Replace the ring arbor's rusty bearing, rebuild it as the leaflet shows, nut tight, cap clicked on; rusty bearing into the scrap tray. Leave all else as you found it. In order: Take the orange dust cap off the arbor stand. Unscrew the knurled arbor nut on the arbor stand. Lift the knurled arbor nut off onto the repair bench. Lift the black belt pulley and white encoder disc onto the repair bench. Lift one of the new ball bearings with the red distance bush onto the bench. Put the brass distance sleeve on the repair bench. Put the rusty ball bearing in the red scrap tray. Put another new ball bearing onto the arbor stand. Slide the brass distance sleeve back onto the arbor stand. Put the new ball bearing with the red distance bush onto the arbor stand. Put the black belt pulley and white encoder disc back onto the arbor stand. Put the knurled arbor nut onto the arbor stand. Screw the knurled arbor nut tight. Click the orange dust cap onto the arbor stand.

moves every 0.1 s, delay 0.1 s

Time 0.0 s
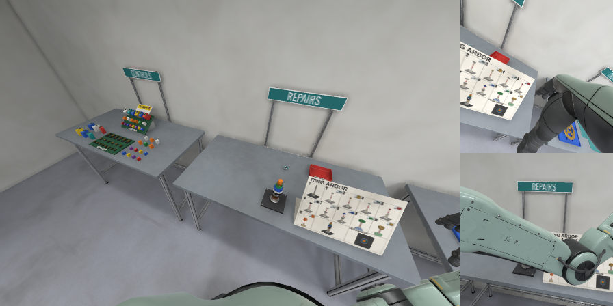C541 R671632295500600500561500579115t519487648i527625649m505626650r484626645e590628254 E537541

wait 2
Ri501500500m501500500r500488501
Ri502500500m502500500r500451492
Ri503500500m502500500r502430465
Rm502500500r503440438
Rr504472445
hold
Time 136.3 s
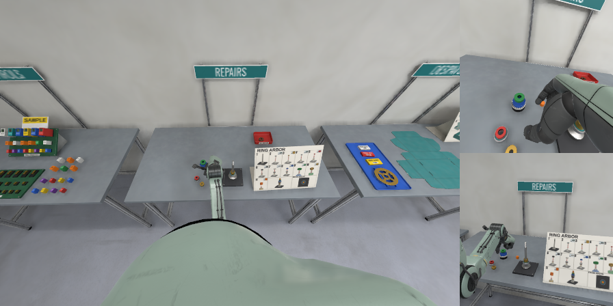C551 R459711382460591514528498596037t519518649i520595650m508553590r487548579e492667260 E482551

R465530498500493500500
R471528499501494501500
R481524499501496501500
R490520499
R496512500
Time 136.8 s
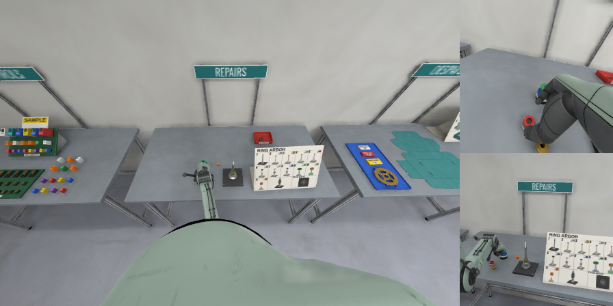C551 R444727381459591510518498598037t519518649i520595650m508553590r487548579e489666263 E482551

R498505500
hold
R500500500
hold
hold
R500508500t500502500i500499500
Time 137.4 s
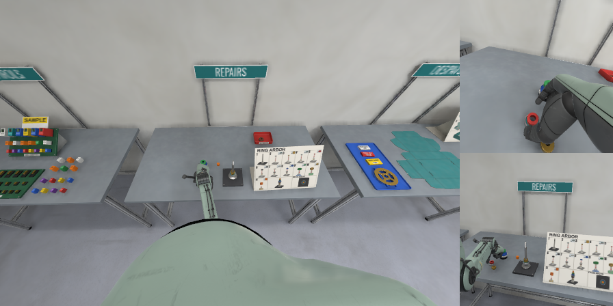C551 R443728381459591510518497598037t519518649i520595650m508553590r487548579e489666264 E482551

R500516499t500506500i500495500m500500499r500500499
R500517499t500502500i500499500m500499500r500500501
R500513500t500503500i500497500r500500501
R500508500t500498500i499500500r500500501
R500504500
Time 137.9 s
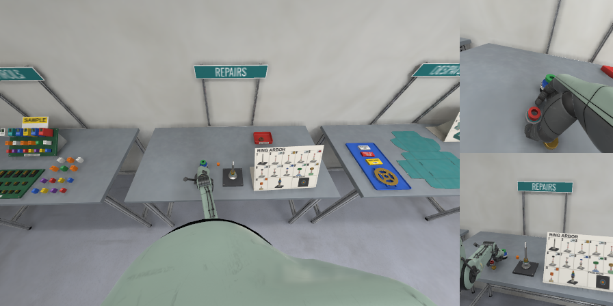C551 R443735381459591510518498598032t519521649i519592650m508552590r487548580e488666265 E482551

Rm500501500
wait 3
R500499499t500501500i500497500
Rt500505500i500494500
hold
Ri501494500
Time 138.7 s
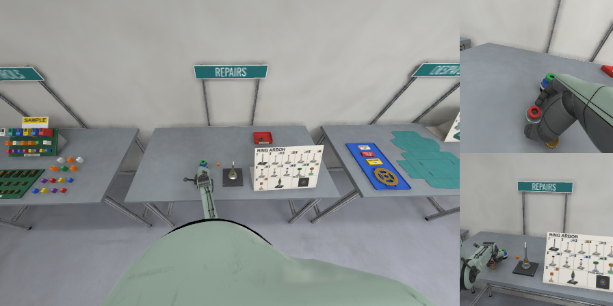C551 R443735381459591510518497598027t520524649i519588650m508553590r487548580e488666265 E482551

Rt500504500i501494500
Ri501494500
Rt500504500i500494500
Rt500501500i500496499
Rt500506499i500492498m500500498r500500498
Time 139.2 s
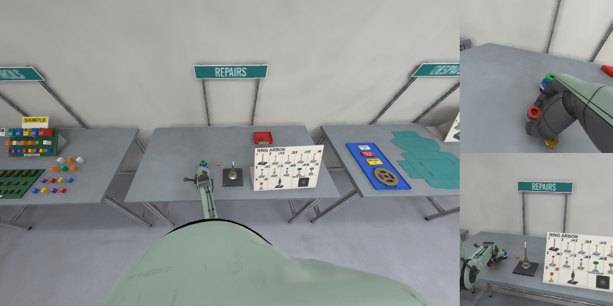C551 R443735381459591510518497598022t520526649i520583651m508553590r487548580e488666265 E482551

Rt501511498i502488497m500499496r500500496
R500498500t501513497i502488497
R500486500t501514497i502487497m500500496r500500496
R502472500m500500496r500500497
R510462501500501500500m500500496r500500497
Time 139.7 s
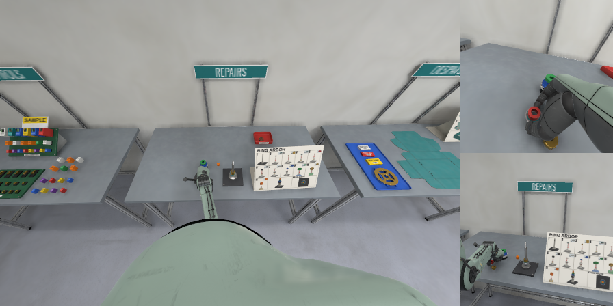C551 R443731381459591510518497598020t519527648i520581650m508552585r487548575e489666263 E482551

R520459501499503500500m500500496r500501497
R531462501499506500500
R539466502500508500500m500500496r500501497
R542468502500508500500
R543470502499508500500m500501497r500501497
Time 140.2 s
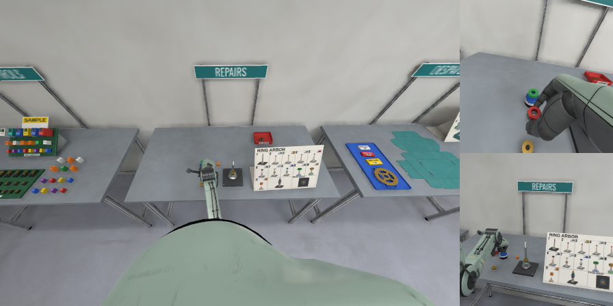C551 R458711382460591514528497596020t519527648i520581650m508552579r487549571e492667259 E482551

R544470503500508500500
R544469503500509500500
R544469502499509499500m500501499r500502499
R543469502499508499500
R543470503500508499500
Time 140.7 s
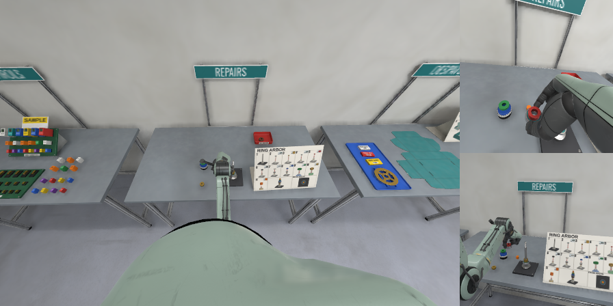C551 R484692383463590520544498590021t519527648i520581650m508554576r486552568e495667260 E482551

R542472503500508500500
R539477502500508500500
R535482502500507499500
R524493501499505499500
R514501501
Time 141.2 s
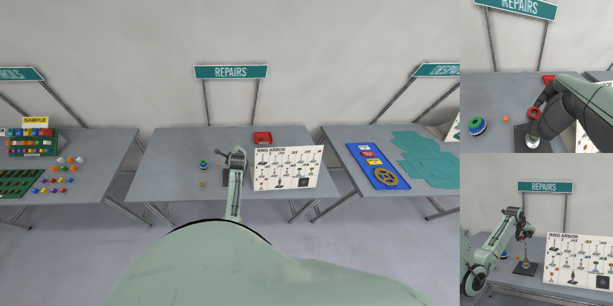C551 R503682385466591525555498584021t519527648i520581650m508554576r486552568e498666264 E482551

R506504501500502500500
R502502500
R500500499500500499500
hold
hold
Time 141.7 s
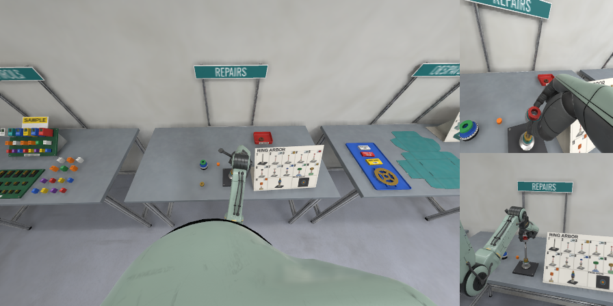C551 R505683385466591525556498583021t519527648i520581650m508554576r486552568e499666264 E482551

hold
R501504502
R502509502
R501513501
R500516500
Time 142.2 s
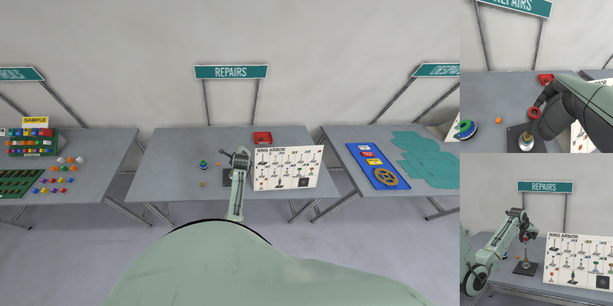C551 R505686385466591525556498583021t519527648i520581650m508554576r486552568e499666264 E482551

R500520500
R500524500
R500527499
R500528499
R500533500
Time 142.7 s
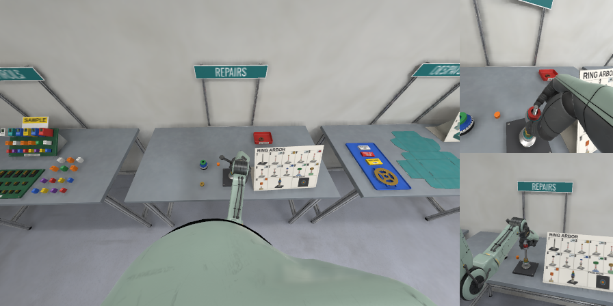C551 R505700385466591525556498583021t519527648i520581650m508554576r486552568e498667260 E482551

R500536500
R500531500
R500524500
R500514500
R500507500t502510498i501490498
